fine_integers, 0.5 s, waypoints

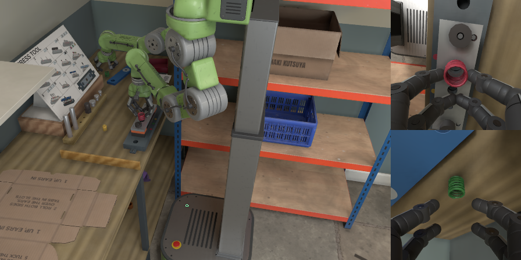R 684 -491 58, 34 -45 -82, 81 59 0, 40, tips 18 -28 147, 18 28 146, -18 29 147, -18 -29 147. L 339 -61 100, 0 -2 -100, 99 11 -1, 25, tips 18 20 146, 18 -21 146, -18 -5 146, -18 7 146. Base. Camera -97 1131 985, 13 -78 -62, -98 -19 3
68399,-49125,5758,11684,23017,-3571,4048,1836,-2815,14670,1842,2833,14636,-1842,2858,14658,-1843,-2872,14657,33871,-6127,10013,20914,23317,-246,2472,1840,1970,14632,1842,-2102,14607,-1842,-461,14583,-1842,657,14581,0,0,0

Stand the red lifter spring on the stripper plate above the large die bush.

68395,-49147,5768,11687,23021,-3572,4031,1836,-2863,14668,1842,2833,14679,-1842,2833,14654,-1842,-2846,14651,33797,-6035,9318,20900,23295,-71,976,1840,1067,14336,1842,-827,14159,-1842,696,14006,-1842,-477,14022,-5,-2,0
